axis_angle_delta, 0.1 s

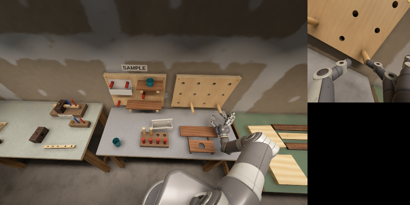R 804 -44 138, 92 40 4, 33 -80 50, 43, tips 0 -33 176, 30 125 157, 0 33 180, -30 125 157. Base. Head 28 50. Camera 4 191 1045, 57 30 -77, 47 -88 0

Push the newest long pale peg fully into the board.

position: -1.0 -0.5 0.1; rotation: -0.14 0.52 0.85 2.4; gripper: 4.8; thumb: 0.0 0.0 0.0; index: 0.0 0.0 0.0; middle: 0.0 0.5 0.4; ring: 0.0 0.0 0.0
base: 0.1 0.0 0.2
